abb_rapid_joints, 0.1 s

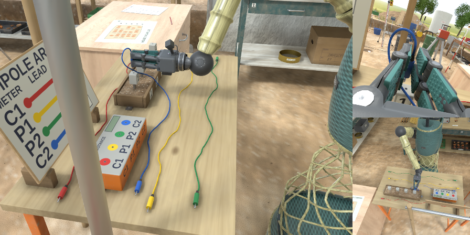R joints 129 -3 33 107 15 71 151, 876 103 167, 99 14 0, 14 -99 -1, 12. Torso joints 520. Camera 436 1025 606, 25 -79 -56, -95 -30 0
MoveAbsJ [128.9,-2.5,32.7,107.3,14.8,71.2,151.2], vmax, fine, tool0;
g_MoveTo 11.7;
Set_torso [520.3];

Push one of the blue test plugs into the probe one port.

MoveAbsJ [128.8,-2.5,32.6,107.3,14.7,71.3,151.3], vmax, fine, tool0;
g_MoveTo 0.0;
